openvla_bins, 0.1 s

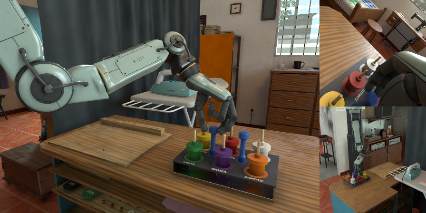R 159 61 653, 1 98 21, 96 5 -28, 29, tips 19 31 149, 32 78 150, 8 79 150, -14 51 68. Base. Camera 349, -1 -97 -23

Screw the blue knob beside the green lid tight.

128 127 128 128 102 122 62 128 128 128 128 128 128 128 128 128 128 129 129 128 128 128
